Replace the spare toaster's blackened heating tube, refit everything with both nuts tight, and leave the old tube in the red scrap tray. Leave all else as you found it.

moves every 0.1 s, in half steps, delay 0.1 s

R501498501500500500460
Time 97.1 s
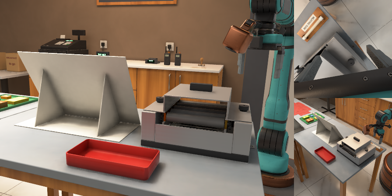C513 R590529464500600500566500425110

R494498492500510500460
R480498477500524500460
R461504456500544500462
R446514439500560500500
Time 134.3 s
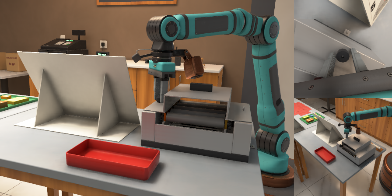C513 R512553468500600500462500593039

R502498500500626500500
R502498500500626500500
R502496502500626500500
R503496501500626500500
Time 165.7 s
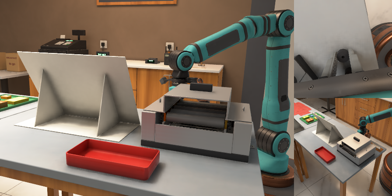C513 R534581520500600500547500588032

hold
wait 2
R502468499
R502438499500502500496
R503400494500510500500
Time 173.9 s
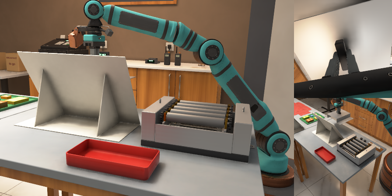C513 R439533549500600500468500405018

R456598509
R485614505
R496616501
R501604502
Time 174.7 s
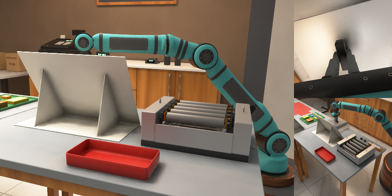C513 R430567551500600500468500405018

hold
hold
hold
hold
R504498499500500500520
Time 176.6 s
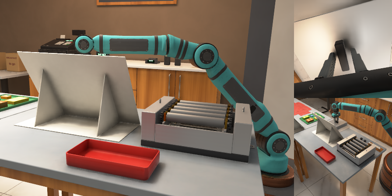C513 R431568551500600500468500405038

R525414479
R544412455
R566426429
R581442415
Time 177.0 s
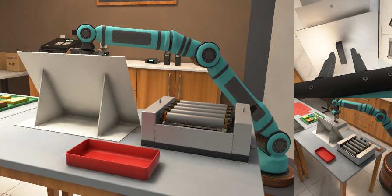C513 R435555547500600500468500405038

R587464409
R591472408
R591480407
R592484405
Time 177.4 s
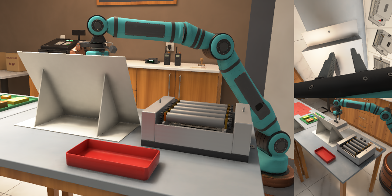C513 R450549530500600500467500405038

R591488403
R592492405
R590492406
R590492406
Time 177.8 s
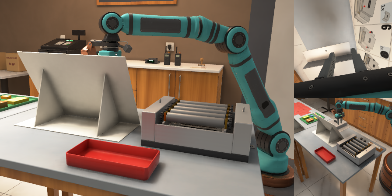C513 R466547513500600500467500405038

R592492405
R592494405
R592494405
R592494405
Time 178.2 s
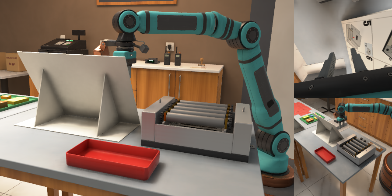C513 R482546497500600500468500405038

R592494405
R592494405
R590494405
R590492405
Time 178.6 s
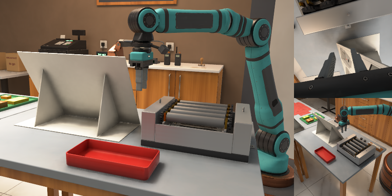C513 R496546482500600500468500405038

R590494405
R592494405
R592494405
R592496405
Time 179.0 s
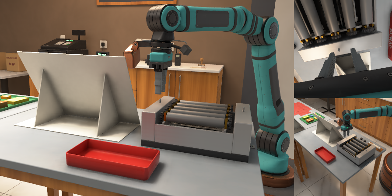C513 R514545462500600500467500405038

R590498405
R590498405
R591500407
R586504411
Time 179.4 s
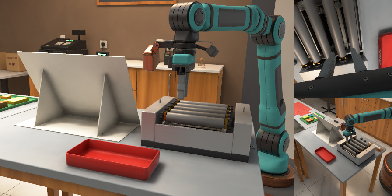C513 R530545445500600500467500405038

R566518433
R541528458
R518526483
R507512495
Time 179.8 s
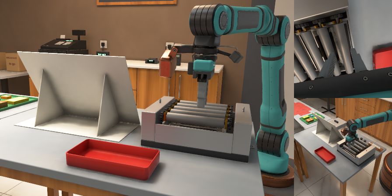C513 R540549434500600500467500405038

hold
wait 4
R499498503
hold
hold
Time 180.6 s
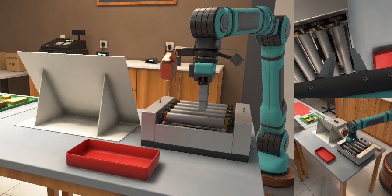C513 R541550433500600500468500405038

hold
R501514504
R501530504
R501546504
R501546502
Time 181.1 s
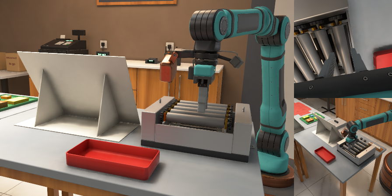C513 R541552434500600500468500405038

R501540502
R501530502
R501516502
hold
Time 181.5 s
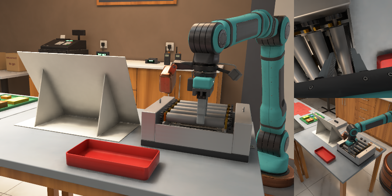C513 R541560434500600500468500405038

hold
R501498502500500500462
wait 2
R503496501
hold
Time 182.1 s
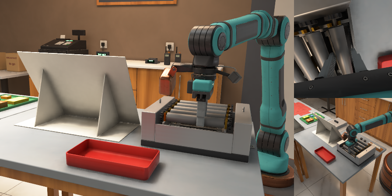C513 R540561434500600500468500405028

hold
R501496502
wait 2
R501482502
R501464502
R499438503
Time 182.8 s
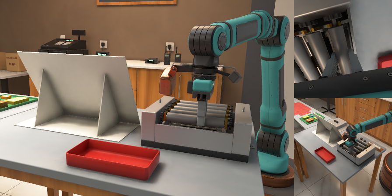C513 R541561434500600500468500405027

R496418501
R479400501
R460392501
R429400501
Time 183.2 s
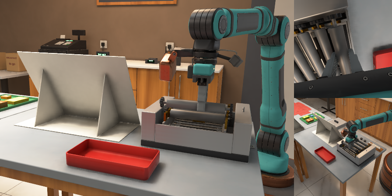C513 R540548433500600500467500405027

R405418501
R386442499
R377462498
R371482500
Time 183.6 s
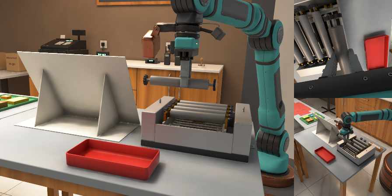C513 R525533433501600500468500405027

R371502500
R377530499
R390556499
R411584501
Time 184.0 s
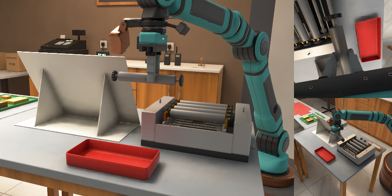C513 R502532433501600500468500405027

R430602500
R452614501
R466622501
R481624500
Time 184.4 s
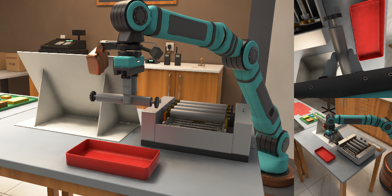C513 R487550432501600500468500405027

R490622501
R498608501
R501586502
R503556501
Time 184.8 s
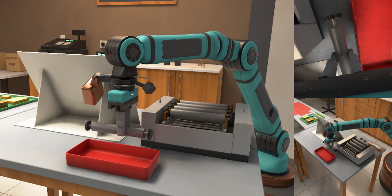C513 R484570432501600500468500405027

R503532501
hold
hold
hold
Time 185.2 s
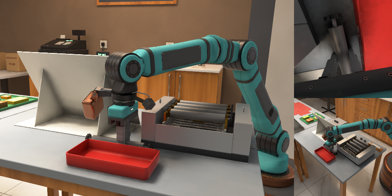C513 R484581432500600500468500405027

hold
hold
R503498501500500500510
hold
hold
